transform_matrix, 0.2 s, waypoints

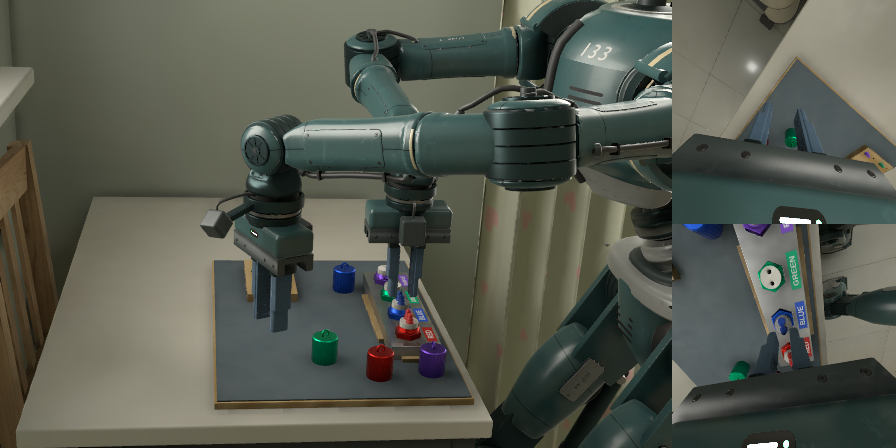R 347 42 79, 0 -1 -100, -100 1 0, 17. L 541 210 116, 0 0 -100, 41 -91 0, 31. Base. Camera 625 1305 622, -13 -93 -33, -99 12 5
right matrix: -0.006 -1.000 -0.003 0.347 -1.000 0.006 -0.009 0.042 0.009 0.003 -1.000 0.079; gripper: 0.017
left matrix: 0.911 0.412 0.000 0.541 0.412 -0.911 0.000 0.210 0.000 0.000 -1.000 0.116; gripper: 0.031
base: 0.000 0.000 0.000

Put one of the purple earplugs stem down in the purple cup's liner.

right matrix: 0.003 -1.000 -0.006 0.359 -1.000 -0.003 0.000 0.034 0.000 0.006 -1.000 0.099; gripper: 0.022
left matrix: 0.908 0.420 0.001 0.541 0.420 -0.908 0.000 0.210 0.001 0.001 -1.000 0.116
base: -0.001 0.000 0.000
